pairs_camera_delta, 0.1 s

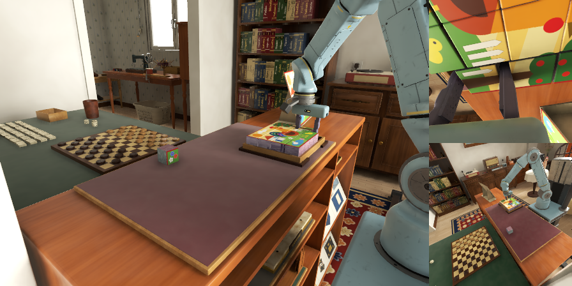R 281 -44 875, -1 94 34, -79 -21 57, 46. Base. Camera 309, 0 -94 -34

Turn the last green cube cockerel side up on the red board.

position x=-1 y=-8 z=-3 grip=-1 | base forward=+0 left=+0 turn_left=+0.0
